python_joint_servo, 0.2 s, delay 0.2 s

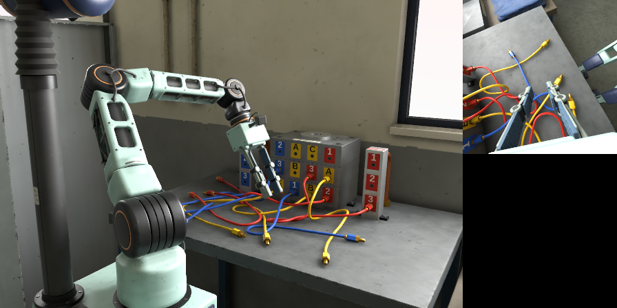R joints -71 51 -88 100 20 74 80, 461 -15 124, -7 -52 -85, -99 14 0, 34. Torso joints 249. Base. Camera -515 -555 474, 80 55 -23, 56 -83 0
arm.servo_j([-1.239, 0.886, -1.530, 1.738, 0.355, 1.300, 1.388])
arm.gripper.move(0.034)
torso.move(0.249)
base.move(0.000, 0.000, 0.000)

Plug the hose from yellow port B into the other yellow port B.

arm.servo_j([-1.170, 0.945, -1.534, 1.759, 0.419, 1.405, 1.569])
